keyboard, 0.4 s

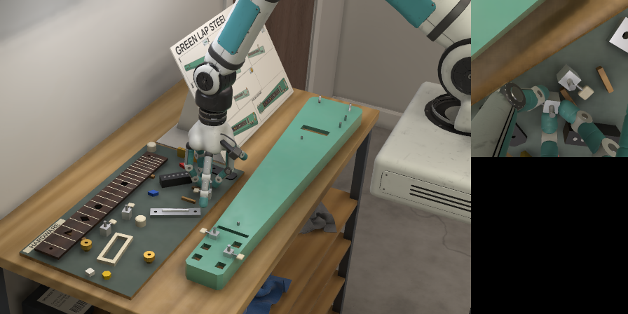R -18 942 1373, -2 100 -5, -92 0 38, 16, tips 0 -15 148, 113 -37 129, 10 14 147, -10 13 148, -112 -37 130. Base. Camera 976, 2 54 84, 100 -4 0

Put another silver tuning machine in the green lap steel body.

> r19 s2 x16 thumb 0 6 -3 index -8 3 7 middle -4 -5 -3 ring 3 -5 -3 little 10 3 8
